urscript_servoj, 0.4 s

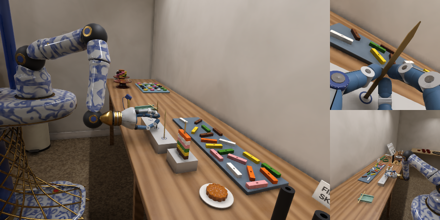R joints 30 65 -22 111 142 96 -71, 565 -297 90, 100 1 -4, 1 -100 1, 9, tips 0 -14 147, 11 6 146, -10 6 147. Torso joints 527. Base. Camera 323 -1039 383, 34 89 -31, 94 -33 7
servoj([0.5156, 1.1337, -0.3913, 1.9389, 2.4767, 1.6758, -1.2423])
rq_move(239)
set_thumb([0.000, -0.014, 0.147])
set_index([0.011, 0.006, 0.146])
set_middle([-0.010, 0.006, 0.147])
set_torso([0.527])
set_base([0.000, 0.000, 0.0000])

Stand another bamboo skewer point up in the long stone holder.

servoj([0.5154, 1.1320, -0.3917, 1.9379, 2.4770, 1.6727, -1.2407])
rq_move(237)
set_thumb([0.000, -0.016, 0.147])
set_index([0.010, 0.006, 0.146])
set_middle([-0.011, 0.007, 0.147])
set_base([0.000, 0.000, -0.0004])
